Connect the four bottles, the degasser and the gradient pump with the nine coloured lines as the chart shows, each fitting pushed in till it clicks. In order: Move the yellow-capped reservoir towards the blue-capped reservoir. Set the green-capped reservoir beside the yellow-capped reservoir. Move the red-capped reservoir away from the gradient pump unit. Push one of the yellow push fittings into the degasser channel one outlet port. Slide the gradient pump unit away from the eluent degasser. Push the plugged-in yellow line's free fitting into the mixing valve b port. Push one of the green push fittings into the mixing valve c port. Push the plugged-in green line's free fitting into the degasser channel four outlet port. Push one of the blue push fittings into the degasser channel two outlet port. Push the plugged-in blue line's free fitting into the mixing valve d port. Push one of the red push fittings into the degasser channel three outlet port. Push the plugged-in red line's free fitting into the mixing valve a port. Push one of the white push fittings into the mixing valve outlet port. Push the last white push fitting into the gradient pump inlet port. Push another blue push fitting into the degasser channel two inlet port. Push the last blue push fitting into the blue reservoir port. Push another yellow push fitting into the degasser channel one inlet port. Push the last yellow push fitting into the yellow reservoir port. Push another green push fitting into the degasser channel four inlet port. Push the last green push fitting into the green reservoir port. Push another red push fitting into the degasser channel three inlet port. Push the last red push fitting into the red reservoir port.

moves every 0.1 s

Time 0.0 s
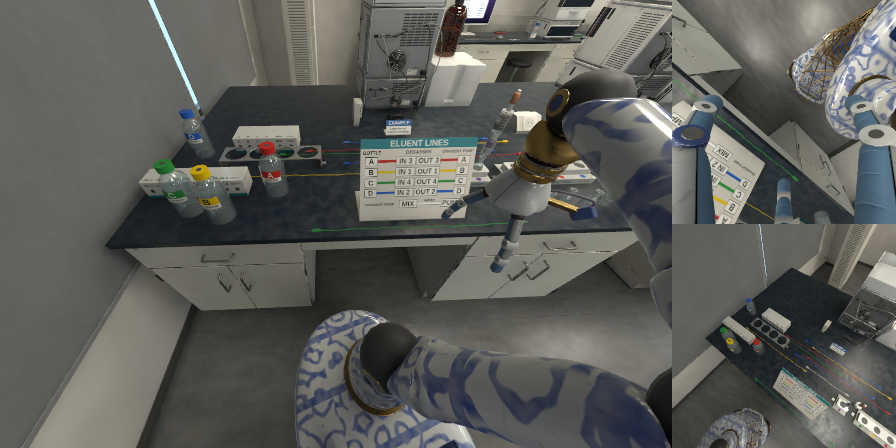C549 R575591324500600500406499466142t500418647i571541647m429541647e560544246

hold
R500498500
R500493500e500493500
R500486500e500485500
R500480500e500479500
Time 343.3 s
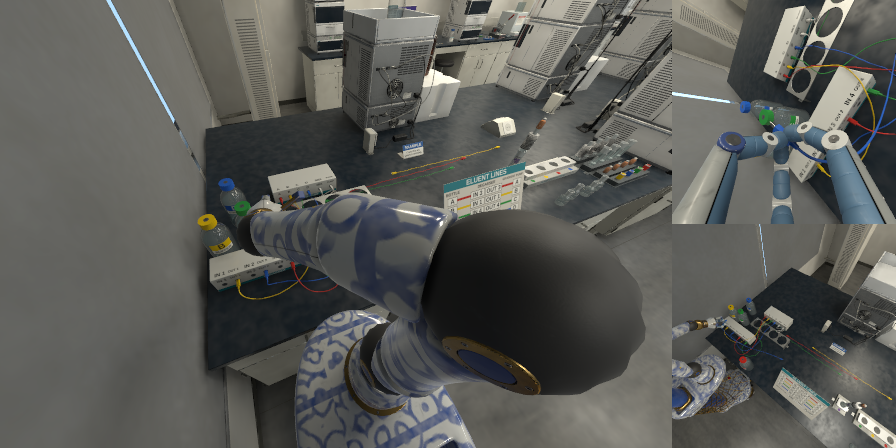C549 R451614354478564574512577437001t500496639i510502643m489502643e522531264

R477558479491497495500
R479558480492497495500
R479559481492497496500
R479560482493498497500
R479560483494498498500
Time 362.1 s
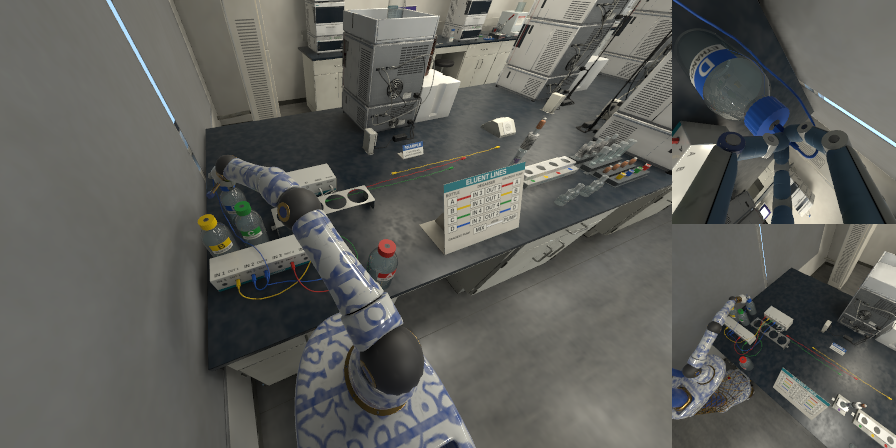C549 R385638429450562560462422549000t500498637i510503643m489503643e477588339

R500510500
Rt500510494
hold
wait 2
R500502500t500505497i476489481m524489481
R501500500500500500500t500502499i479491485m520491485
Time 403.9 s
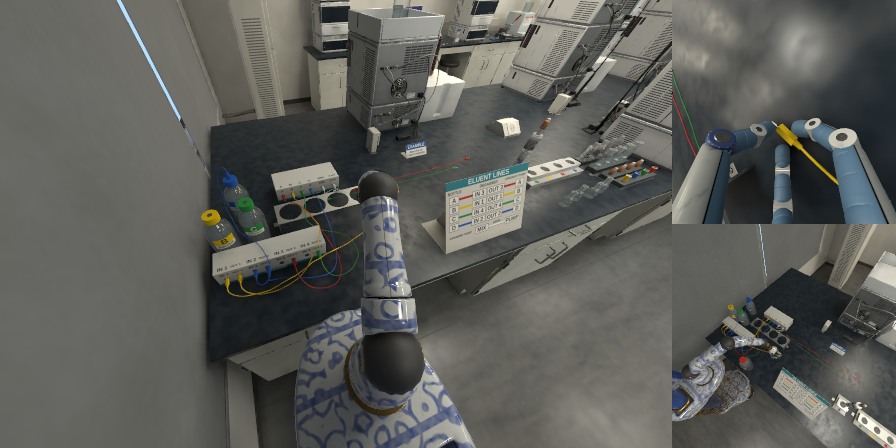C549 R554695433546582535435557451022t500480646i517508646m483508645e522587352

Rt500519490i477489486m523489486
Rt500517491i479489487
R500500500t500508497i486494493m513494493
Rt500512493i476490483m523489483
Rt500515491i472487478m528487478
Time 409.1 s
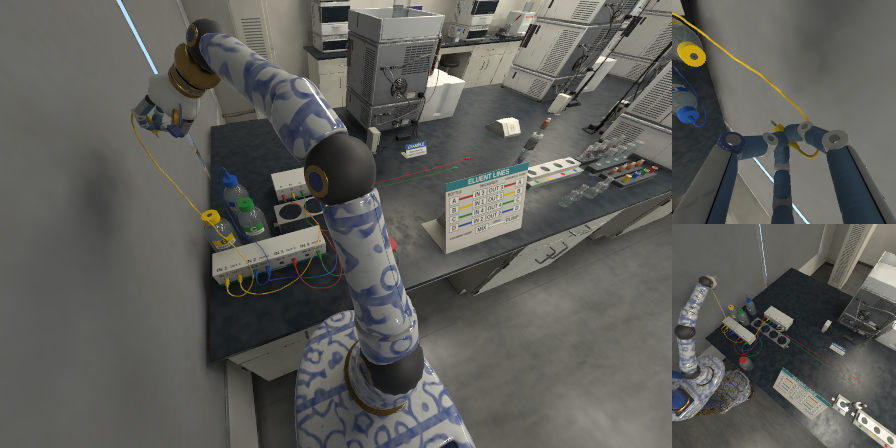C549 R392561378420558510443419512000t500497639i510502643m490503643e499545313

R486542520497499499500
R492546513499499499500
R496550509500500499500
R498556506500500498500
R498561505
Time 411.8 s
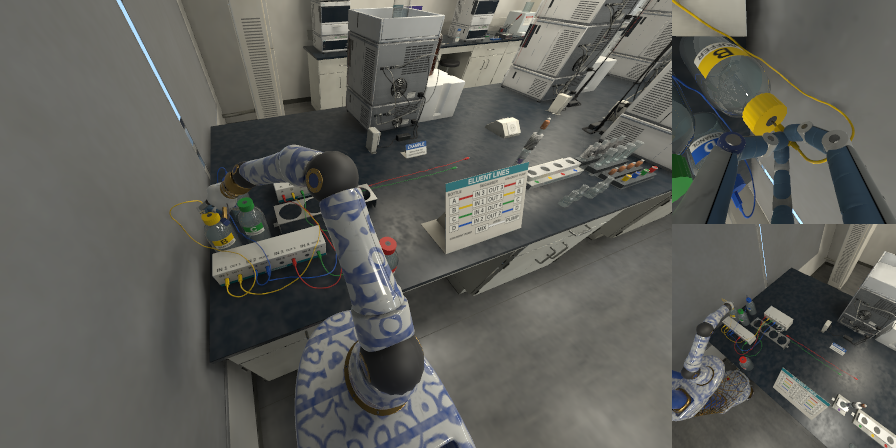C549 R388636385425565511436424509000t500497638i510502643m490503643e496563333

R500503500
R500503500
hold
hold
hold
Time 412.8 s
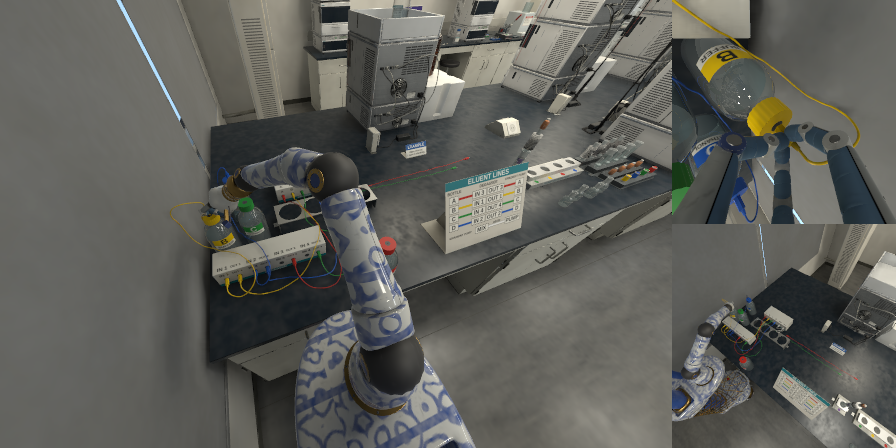C549 R388639385425565512436424509000t500498638i510503643m490503643e496564334

R499509500
R500507500
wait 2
Rt500510493
Rt500508494i473486477m527486477
R500503500t500503498i479490484m521490484
R500501500500500500500t500501500i482492488m518492488
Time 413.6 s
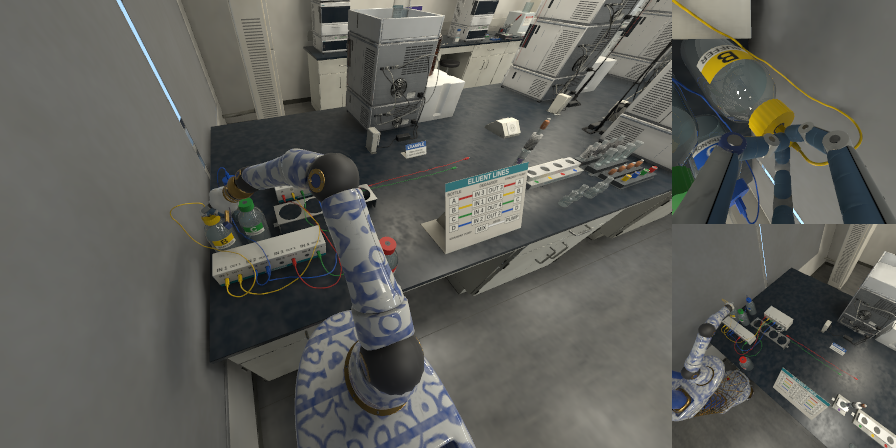C549 R388639385424564512436423509000t500498638i510504643m490504643e496565335

R501500499t500496503i488495493m512495493
R503499499t500487507i500502500m500503500
R509497498t500481508i508507503m492508503
R516495497t500483506i510509503m490509503
R523492496t500490503i510507503m490507503
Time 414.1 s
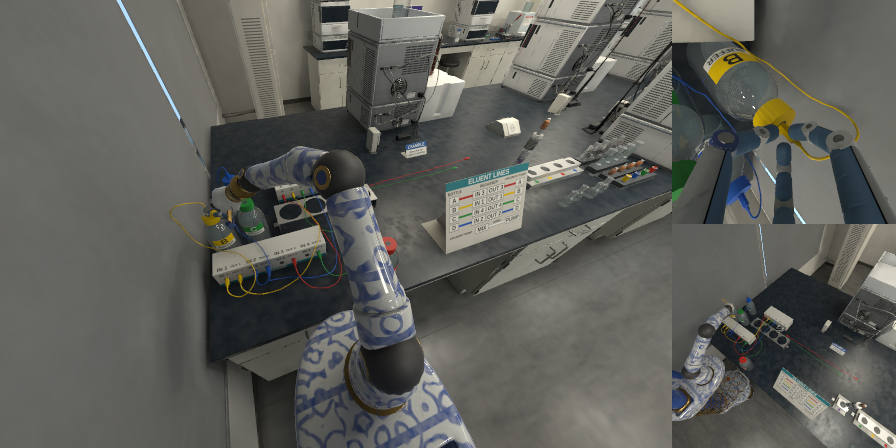C549 R392638384424564512436423509019t500482645i515508645m485509645e500562334

R528491496t500493502i505503502m495503502
R533490495t500498501m499501501
R537487494500500500500
R539484497500502499500i499500500
R538481500500503498500
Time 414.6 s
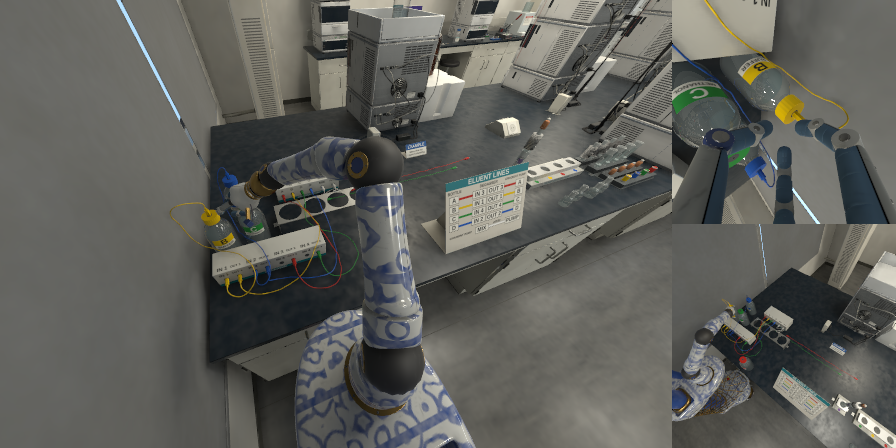C549 R409632382425564514436423510030t500477647i520511647m480512647e515554330

R537478503502503496500
R538476506506503494500
R540479507512499491500
R542485510517496487500
R547490516519495483500
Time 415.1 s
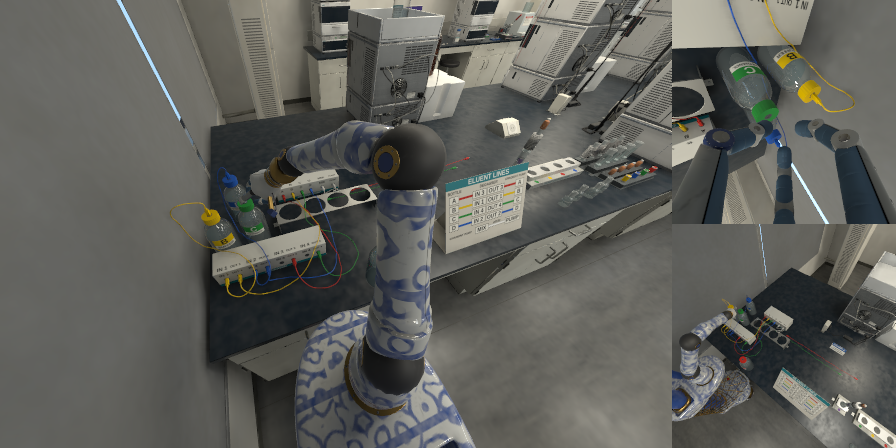C549 R430622385433570526427431499030t500477647i520512647m480512647e522542315

R551494520519496479500
R555497523516499475500
R557497527513503472500
R557496529511506473500
R556497529509507475500
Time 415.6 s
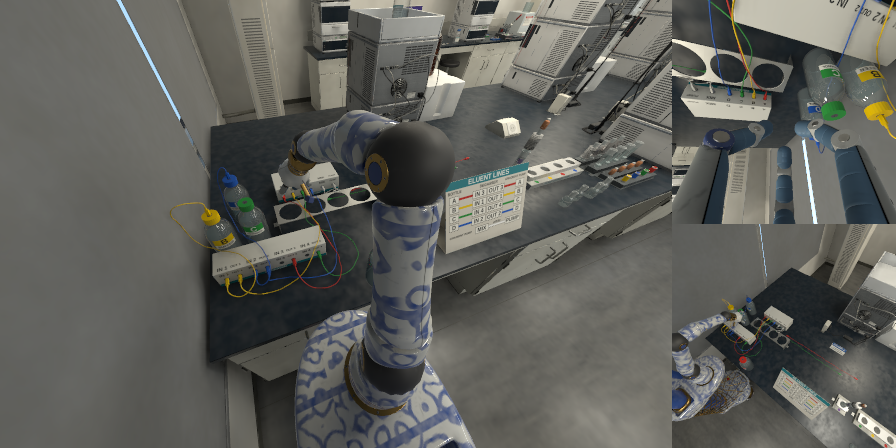C549 R460620399466582546406470484030t500477647i520512647m480512647e517537304

R555500529507507477500
R552503529506506477500
R551506529504504475500
R550509530502502474500
R547512530499499473500
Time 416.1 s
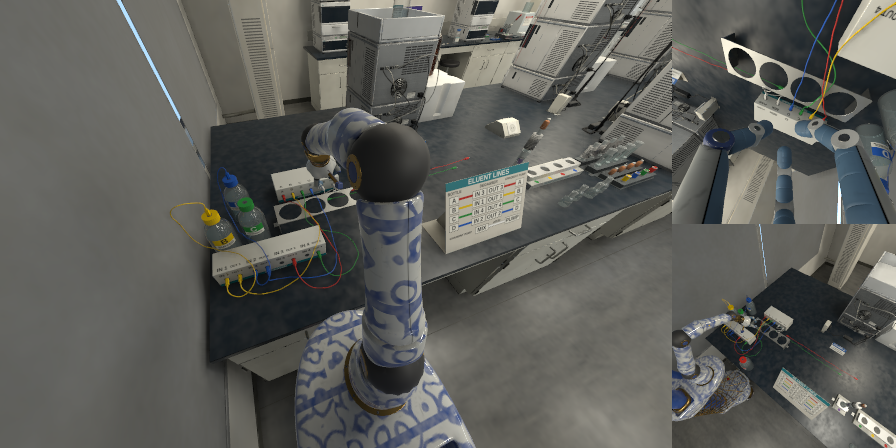C549 R488622414505584554401512489030t500477647i520512647m480512647e513540309

R544513529495497473500
R539512527492495474500
R534511525490493475500
R529511523489493477500
R525510522489494478500
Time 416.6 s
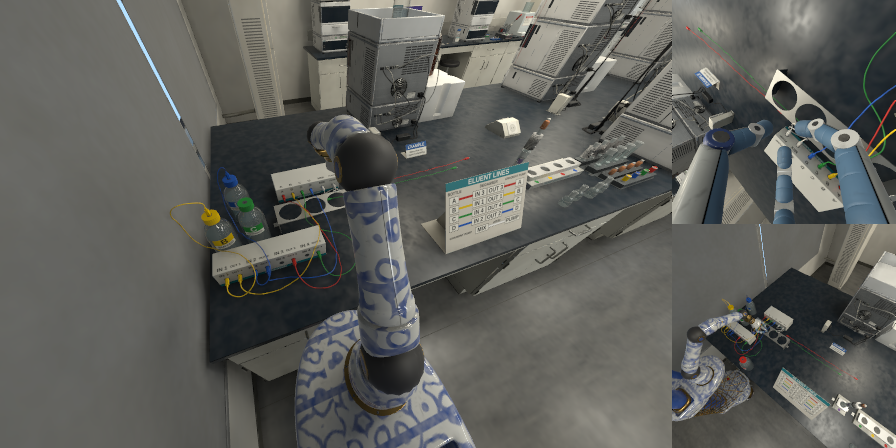C549 R509629427537582543418550474030t500477647i520512647m480512647e508551326

R522510520491496480500
R519509518492499483500
R514507514494501487500
R509506509496501491500
R504503504
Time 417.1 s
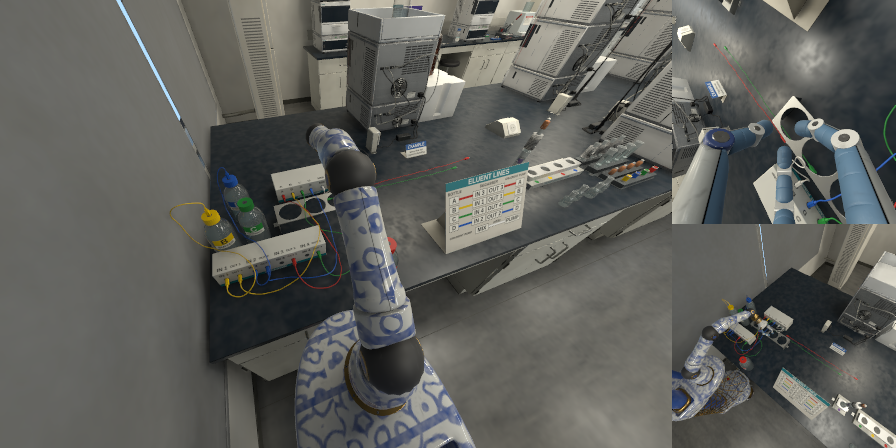C549 R518633435556576534434565464030t500477647i520512647m480512647e504566338

R502500501500500498500
hold
R500500500
hold
B500497500
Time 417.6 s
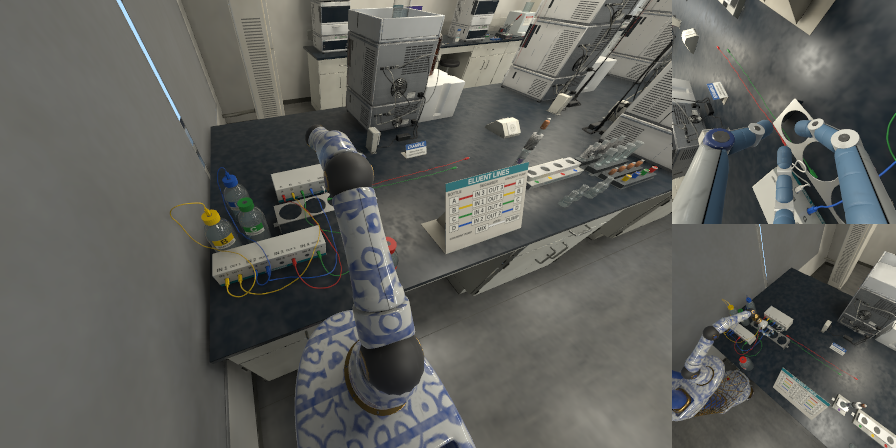C549 R518633435558574533436567463030t500477647i520512647m480512647e504566339

B500493500
B499487500
B499481500
B499476500
B499471500
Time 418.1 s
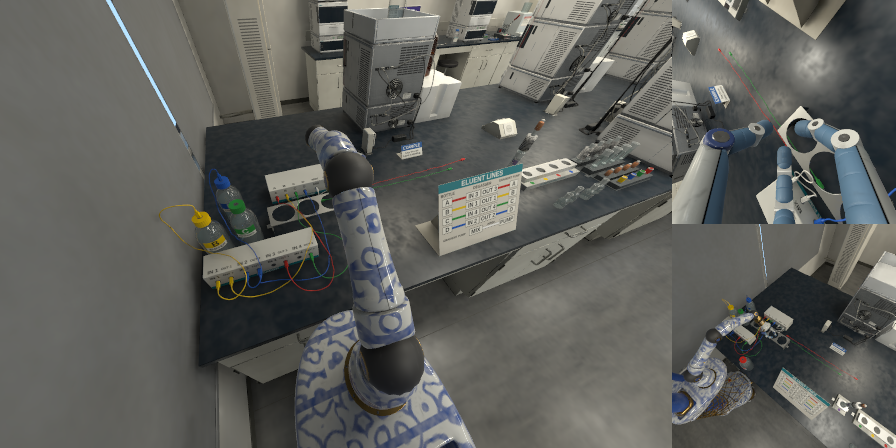C549 R519633435558574533436567463030t500477647i520512647m480512647e502566338

B499466500
B499461501
B498456501
B498452500
B498449500
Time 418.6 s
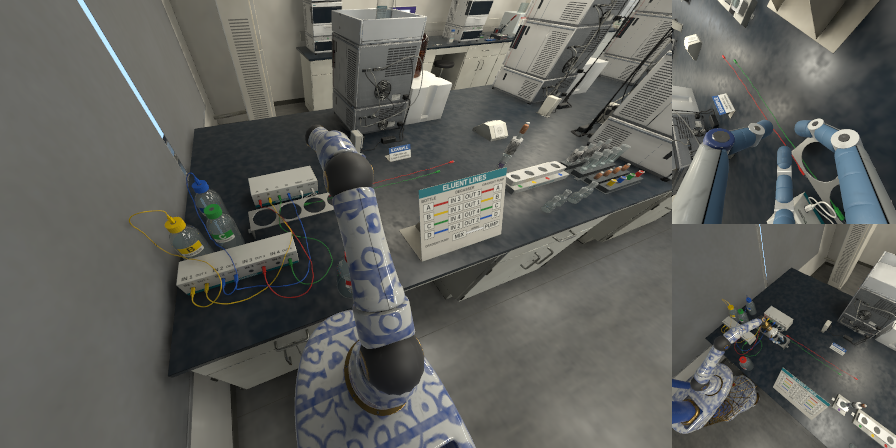C549 R518633435558574533436567463030t500477647i520512647m480512647e501566338

B498446500
B498443500
B498442500
B497440501
B497438501
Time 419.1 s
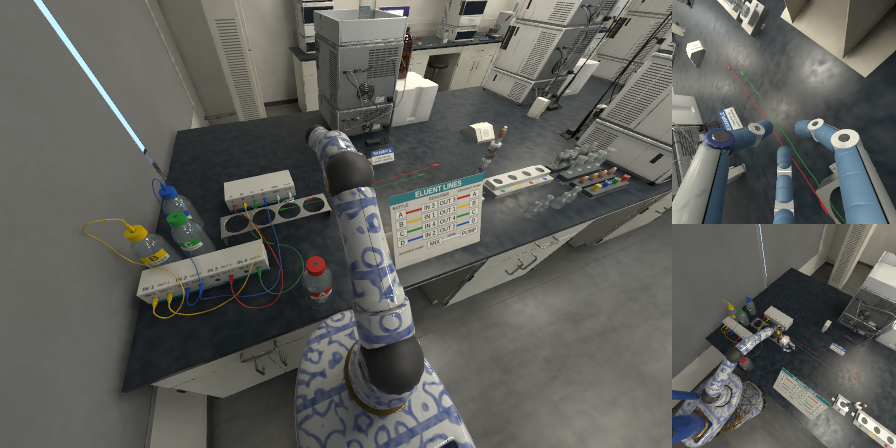C549 R519633435558574533436567463030t500477647i520512647m480512647e501566338

B497437500
B498437500
B498439500
B498439500
B497440500
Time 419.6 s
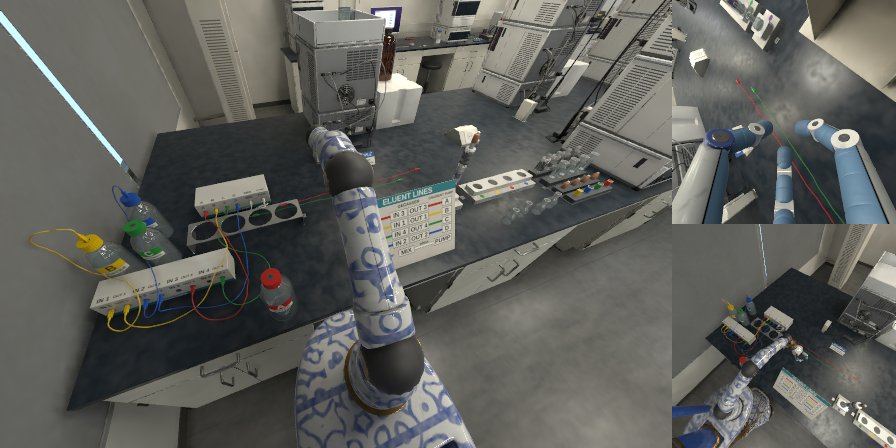C549 R519633435558574533436567463030t500477647i520512647m480512647e501566338

B497442501
B498445501
B498448500
B498451500
B498455500
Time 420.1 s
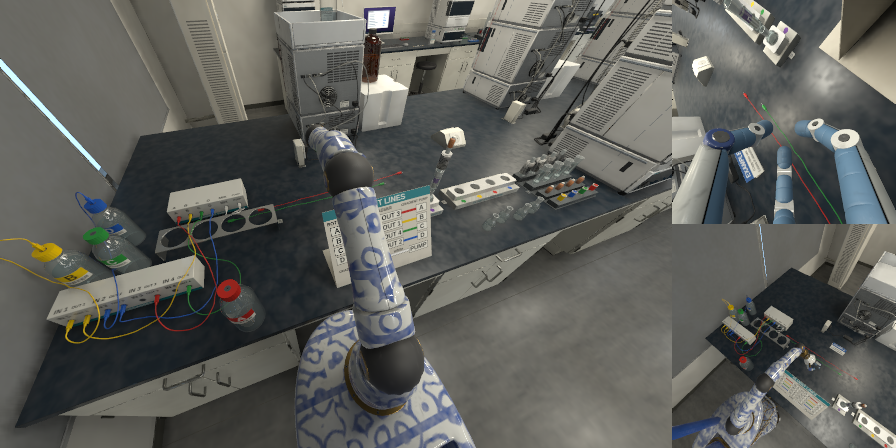C549 R518633435558574533435567463030t500477647i520512647m480512647e501566338

B499459500
B499464500
B499468501
B499473500
B499479500
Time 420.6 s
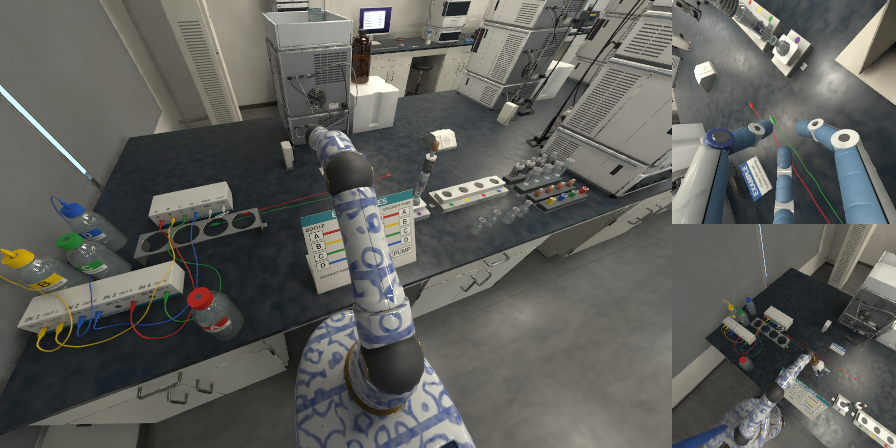C549 R518633435558574533435567463030t500477647i520512647m480512647e502566338

B499485500
B499490500
hold
B503498500
B509497500
